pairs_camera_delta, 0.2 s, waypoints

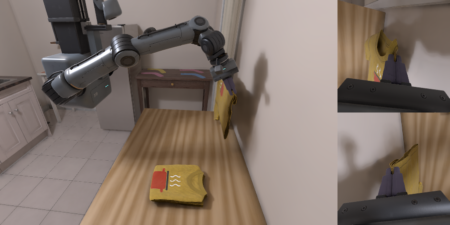R 260 -89 725, 48 80 36, -87 37 33, 5. L 311 -272 1063, 48 80 36, 87 -37 -33, 4. Base. Camera 624, -2 -88 -47

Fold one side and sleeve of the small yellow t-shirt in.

R: position x=-2 y=+11 z=+6 rotation rx=-0.1 ry=+0.0 rz=+0.0 grip=-5 | L: position x=-1 y=+11 z=+7 rotation rx=+0.0 ry=+0.0 rz=-0.1 grip=-4
